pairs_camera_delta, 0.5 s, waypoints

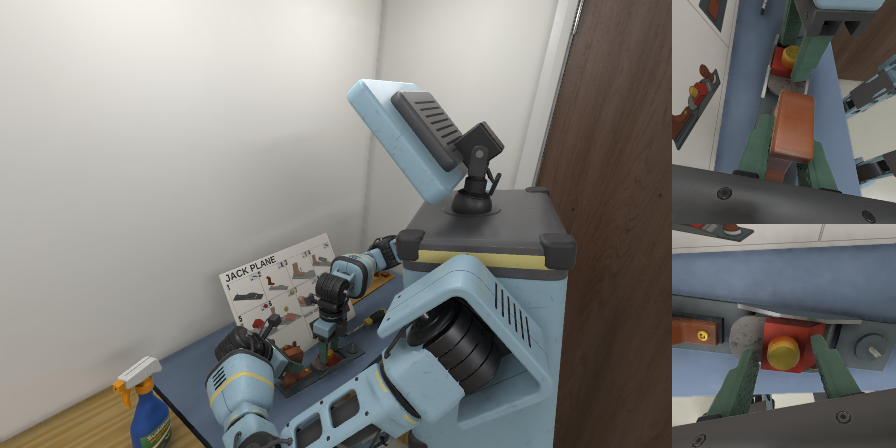R -20 363 1042, -5 93 36, 48 -29 83, 50. L -107 367 963, 55 45 71, 65 30 -70, 22. Base. Camera 760, 6 -93 -36

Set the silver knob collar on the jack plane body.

R: position x=+7 y=-21 z=-3 rotation rx=+0.1 ry=+0.0 rz=+0.1 | L: position x=-1 y=-1 z=-1 rotation rx=+0.1 ry=+0.0 rz=+0.1 grip=-6 | base forward=+0 left=+0 turn_left=+0.0
